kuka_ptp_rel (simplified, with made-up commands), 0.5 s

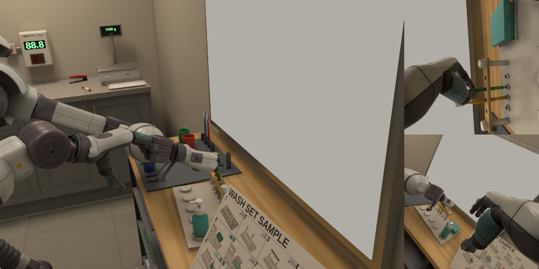R joints -35 77 72 132 95 -37 -3, 567 -374 347, 39 25 -89, 76 46 46, 85, tips 21 5 153, 33 111 155, 9 111 154. L joints 85 18 -71 98 -6 -86 14, 845 -15 142, 53 63 -57, -81 58 -10, 0, tips 22 -47 153, 25 -72 155, 9 -56 79. Torso joints 438. Base. Camera 613 -1239 762, 14 92 -36, 98 -17 -5

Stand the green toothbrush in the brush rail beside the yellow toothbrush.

R: PTP_REL {A1 -0.05, A2 0.00, A3 -0.06, A4 0.00, A5 -0.03, A6 0.05, A7 -0.02}
R: GRIP(85.4)
L: PTP_REL {A1 -0.63, A2 0.01, A3 -0.56, A4 -0.61, A5 -0.68, A6 0.73, A7 0.75}
L: GRIP(0.2)
